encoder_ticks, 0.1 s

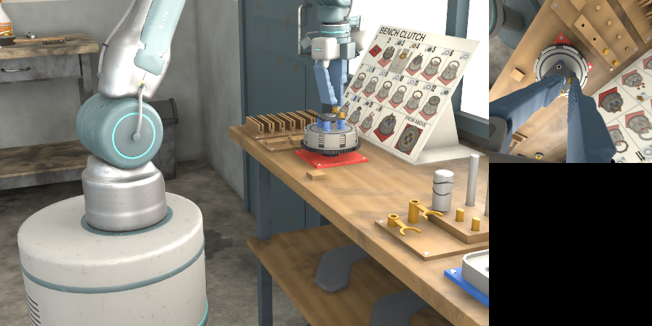R joints -7 21 97 -1 61 81, 565 57 123, 1 -2 -100, 96 27 1, 13. Torso joints 84. Base. Camera -291 -1059 437, 46 83 -31, 87 -49 -3
1973,2290,3152,2034,2743,2973,13,84,0,0,2048

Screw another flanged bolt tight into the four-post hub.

1978,2289,3153,2039,2737,2625,13,84,0,0,2048
